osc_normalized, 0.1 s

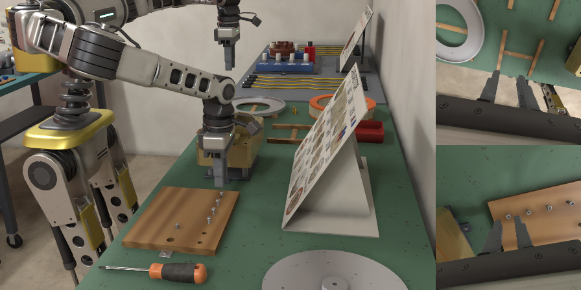R 443 -186 61, 0 0 -100, 1 -100 0, 23. L 355 324 213, 0 0 -100, 1 -100 0, 32. Base. Camera 693 -1163 529, -24 90 -36, 97 24 -4

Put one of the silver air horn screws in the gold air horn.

[0.001, 0.000, -0.038, 0.000, 0.000, 0.000, 0.59, 0.000, 0.000, 0.000, 0.000, 0.000, 0.000, 0.42, 0.000, 0.000, 0.000]
